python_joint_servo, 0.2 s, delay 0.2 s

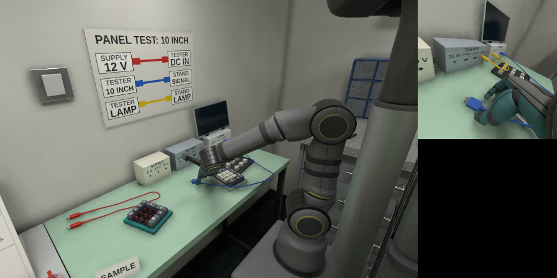R joints -28 -10 -3 132 -56 52 141, 431 39 24, 44 13 -89, 29 -96 0, 19, tips 13 17 104, 13 61 106, 6 36 62. Torso joints 337. Base. Camera -71 523 481, 63 -67 -39, -73 -68 -2
arm.servo_j([-0.484, -0.171, -0.056, 2.304, -0.976, 0.907, 2.459])
arm.gripper.move(0.019)
arm.move_thumb(0.013, 0.017, 0.104)
arm.move_index(0.013, 0.061, 0.106)
arm.move_middle(0.006, 0.036, 0.062)
torso.move(0.337)
base.move(0.000, 0.000, 0.000)

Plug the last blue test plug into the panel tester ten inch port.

arm.servo_j([-0.473, -0.111, -0.058, 2.301, -1.020, 0.848, 2.509])
arm.gripper.move(0.018)
arm.move_thumb(0.012, 0.018, 0.104)
arm.move_index(0.013, 0.060, 0.105)
arm.move_middle(0.006, 0.036, 0.061)
